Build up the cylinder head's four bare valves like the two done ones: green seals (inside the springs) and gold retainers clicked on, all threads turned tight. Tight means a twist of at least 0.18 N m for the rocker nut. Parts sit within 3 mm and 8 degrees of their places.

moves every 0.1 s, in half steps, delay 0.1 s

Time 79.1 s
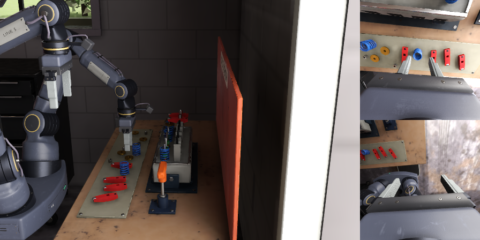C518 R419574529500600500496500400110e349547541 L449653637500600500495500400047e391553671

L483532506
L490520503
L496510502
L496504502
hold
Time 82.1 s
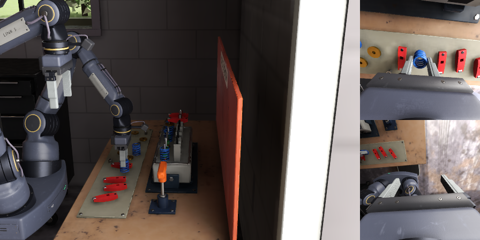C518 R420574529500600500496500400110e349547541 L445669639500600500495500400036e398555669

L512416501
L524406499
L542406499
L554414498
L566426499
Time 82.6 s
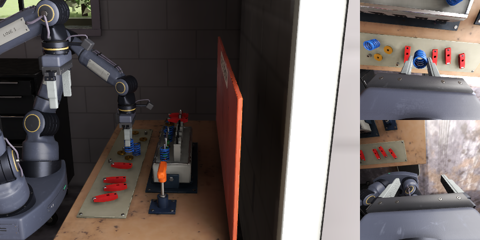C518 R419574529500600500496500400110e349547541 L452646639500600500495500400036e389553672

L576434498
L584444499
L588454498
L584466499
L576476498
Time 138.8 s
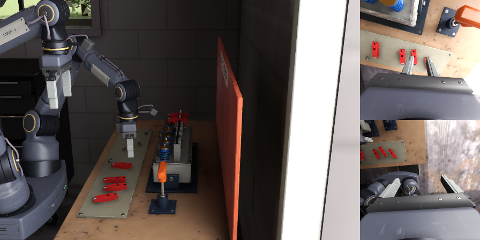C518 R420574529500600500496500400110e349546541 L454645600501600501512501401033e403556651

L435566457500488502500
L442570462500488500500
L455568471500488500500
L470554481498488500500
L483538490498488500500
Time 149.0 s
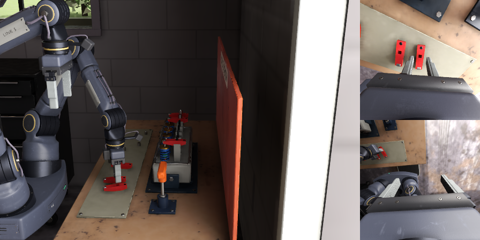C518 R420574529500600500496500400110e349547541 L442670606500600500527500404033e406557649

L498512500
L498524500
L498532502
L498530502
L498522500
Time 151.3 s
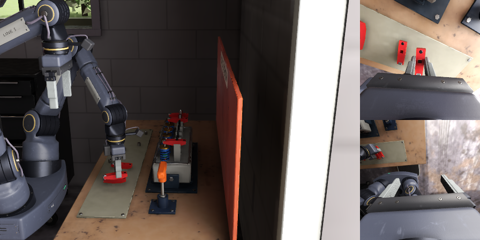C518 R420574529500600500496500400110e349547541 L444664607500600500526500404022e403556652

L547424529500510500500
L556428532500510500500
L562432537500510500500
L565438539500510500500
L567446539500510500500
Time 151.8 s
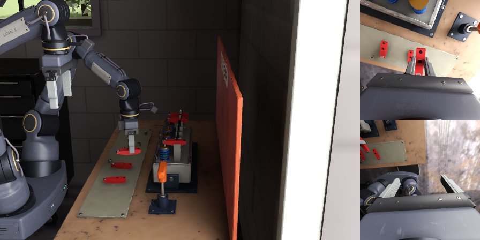C518 R420574529500600500496500400110e349547541 L457643614500600500517500401022e400555659

L571450541502510500500
L575454544502508500500
L573460544500508498500
L577462546500510498500
L580468548500510498500
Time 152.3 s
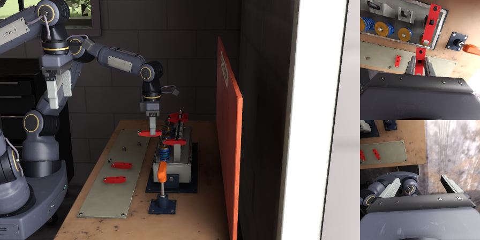C518 R420574529500600500496500400110e349547541 L477631625500600500509500400022e407559660

L579478546500510500500
L569490541500510500500
L554500532502510498500
L532508521502508498500
L515514510500508498500
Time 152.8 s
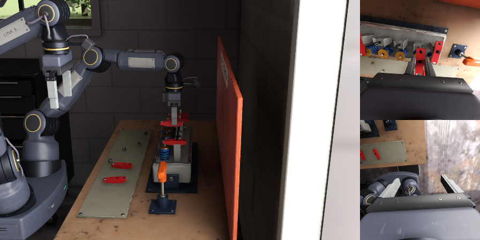C518 R420574529500600500496500400110e349547542 L496626637500600500499500400022e420569658

L504516504500506500500
L500514502
L498512500
L498510500
L498506500
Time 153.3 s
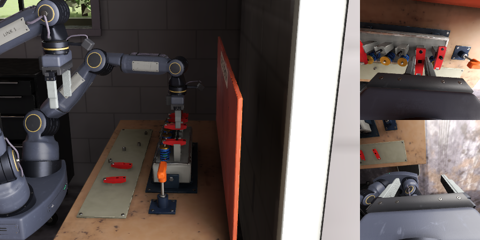C518 R420574529500600500496500400110e349547542 L498631638500600500495500400022e423571658

L498506500
L496506500
L496506500
L498502500
hold
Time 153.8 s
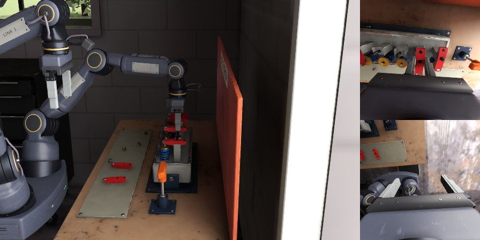C518 R420574529500600500496500400110e349547542 L498633638500600500495500400022e423571659

hold
hold
L496510500
L496522500
L498528500
L498524500
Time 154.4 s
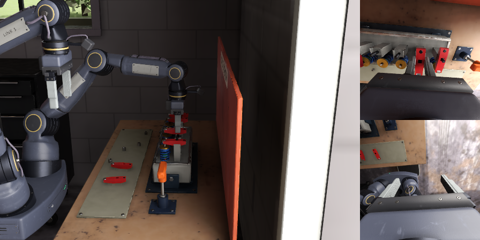C518 R420574529500600500496500400110e349547542 L498635638500600500495500400022e423571659

L498518500
L498510500
L498504500
hold
hold
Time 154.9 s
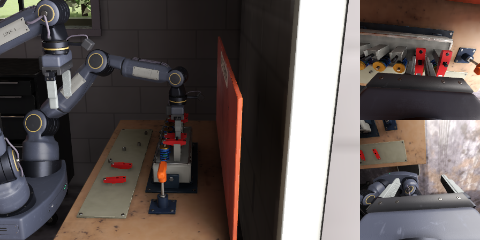C518 R420574529500600500496500400110e349547542 L498640638500600500495500400022e423572659

L496500500500500500510
L496500500500500500507
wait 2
L498492500
L498480500
L498460500500500500504
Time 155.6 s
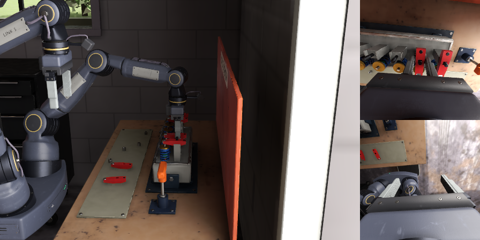C518 R420574529500600500496500400110e349547542 L498640638500600500495500400029e423572659

L498440500
L481438496
L448454486500498498500e459464514
L421486478500496498500
L407518476500496500500
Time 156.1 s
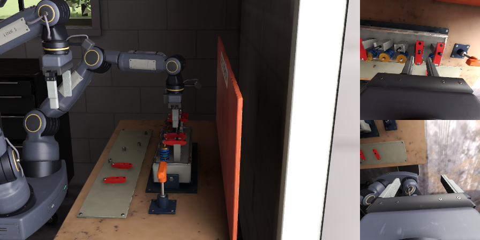C518 R420574529500600500496500400110e349547542 L494628636500600500496500400033e419567660

L407544476500496502500
L407556476500494502500
L409560476
L409564476498496500500
L413566477498496500500
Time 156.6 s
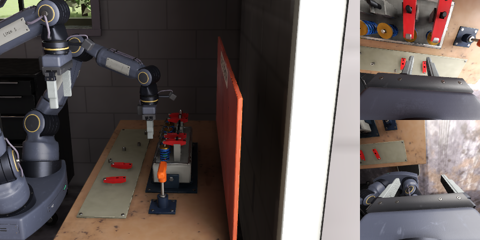C518 R420574529500600500496500400110e349547541 L470639630500600501500501400033e403557664

L413570477500496500500
L417572477500496500500
L421576478500496500500
L432570483500496500500
L448558488500496502500
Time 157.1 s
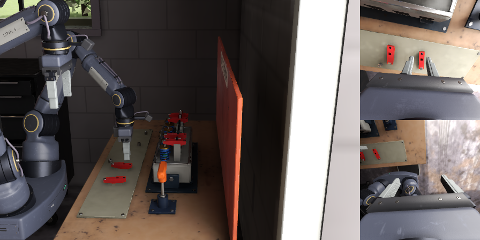C518 R420574529500600500496500400110e349547541 L448658623501600500504500400033e398554664

L465546492500496502500
L481530494498496500500
L490518497498496500500
L494510501500496500500
hold
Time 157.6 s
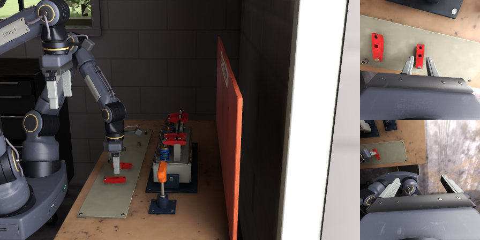C518 R420574529500600500496500400110e349547541 L440669621500600500507500400033e401555661

L498500500500498500500
hold
hold
L498512502500498500500
L498526502
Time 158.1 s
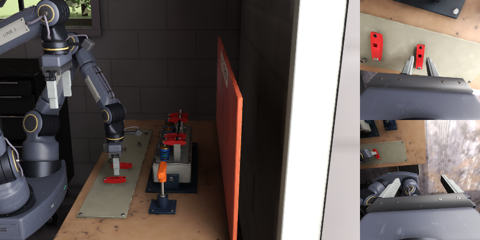C518 R420574529500600500496500400110e349547541 L440670621500600500509500400033e401555660

L498532500500498500500
L498530500
L498520500
L498512500
hold
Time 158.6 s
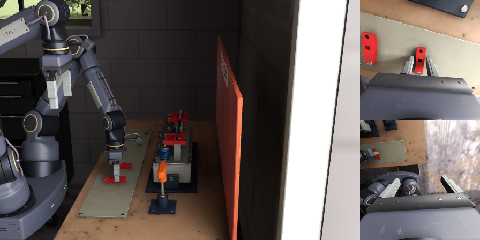C518 R420574529500600500496500400110e349547541 L440677621500600500510500401033e406558657

hold
L498500500500500498467
hold
hold
hold
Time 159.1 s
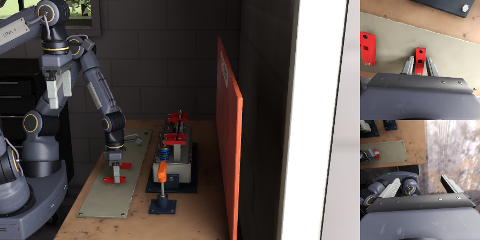C518 R420574529500600500496500400110e349547541 L440678621500600500510500401032e406558657

hold
hold
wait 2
L498486502
L500470502
L500450502
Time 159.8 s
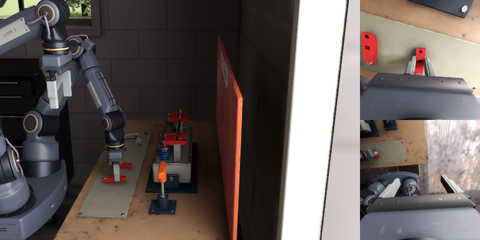C518 R420574529500600500496500400110e349547541 L440676621500600500510500401022e405558657

L502432502
L515418508
L528410517500504502500
L541414526
L552422531500504500500
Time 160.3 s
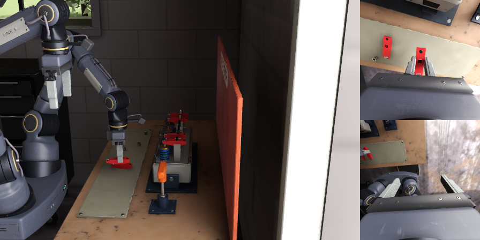C518 R420574529500600500496500400110e349547541 L445656624500600500509500400022e395553664

L560428534500506500500
L564434537
L571440541500504500500
L573446542502506498500
L575452542
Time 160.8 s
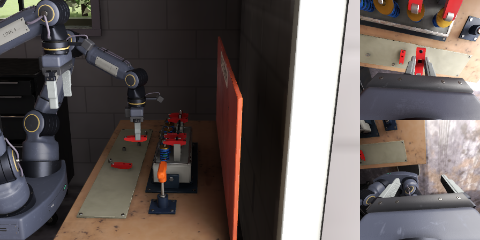C518 R420574529500600500496500400110e349547541 L462639634499600500505500400022e396554667

L577454544500504498500
L579458546500504500500
L579464546500506500500
L581470545
L584476547500504498500
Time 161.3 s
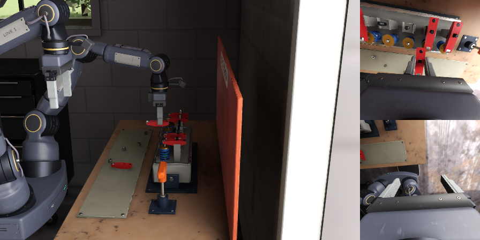C518 R420574529500600500496500400110e349547541 L483628645500600500500500400022e407560666

L571490541502504498500
L556500532502506498500
L534510520
L517514510500504500500
L505516506
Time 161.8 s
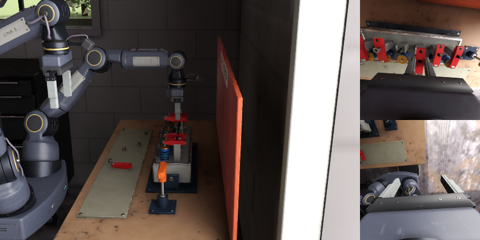C518 R420574529500600500496500400110e349547542 L498628654500600500496500400022e420570665

L498516502
L498512498
L498508498
L498506500
L496504500
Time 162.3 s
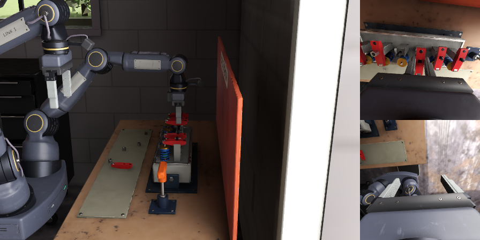C518 R420574529500600500496500400110e349547542 L499631654500600500495500400022e421571665

L498504500
L498506500
hold
hold
hold
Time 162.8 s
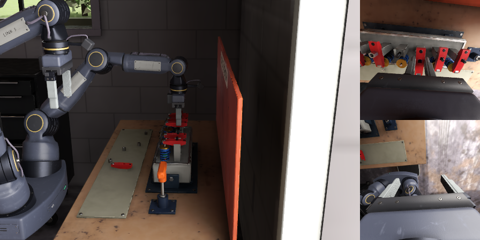C518 R420574529500600500496500400110e349547541 L499633654500600500495500400022e421571665

L496510500
L496522498
L498526500
L498524500
L498518500
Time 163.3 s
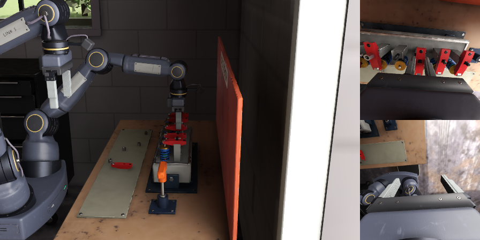C518 R420574529500600500496500400110e349547541 L499637654500600500495500400022e422571665

L498510500
L498504500
hold
hold
L498500500500500500510
L498500500500500500507
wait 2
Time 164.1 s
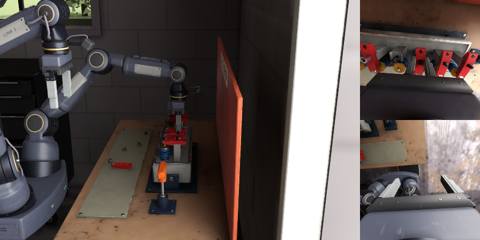C518 R420574529500600500496500400110e349547541 L499640654500600500495500400022e422572666

hold
hold
L496492500
L496480500
L498460498500500500504
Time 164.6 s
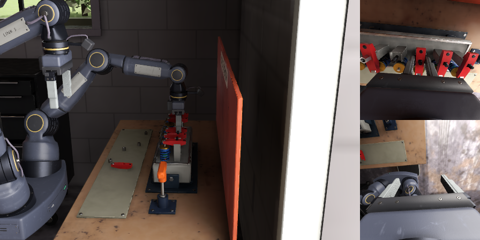C518 R420574529500600500496500400110e349547541 L499640654500600500495500400029e422572666

L498440498
L480436500
L448442500500502500500
L417468499500504500500
L400504501500504500500e416446537
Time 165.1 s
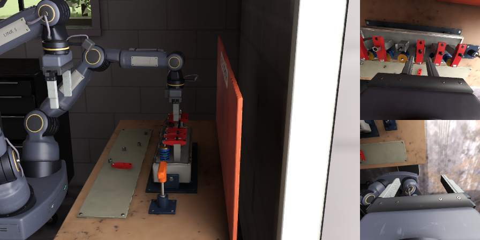C518 R420574529500600500496500400110e349547542 L495626654500600500495500400033e417567666

L393534500e416456539
L396548501500502500500e421464531
L403556498500504500500
L407562498
L409570500500504502500
